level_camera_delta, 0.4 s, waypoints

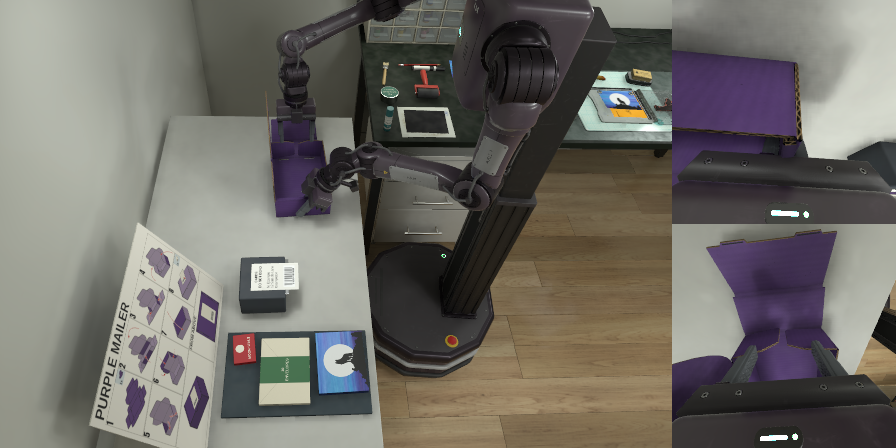R -59 1077 1158, 2 99 -15, 99 0 12, 78. L -38 1136 925, -51 85 -7, 13 0 -99, 10. Base. Camera 1157, 4 79 61, 100 -5 0

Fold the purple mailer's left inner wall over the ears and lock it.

R507485511490511498501 L499513500500501501498 B500500500
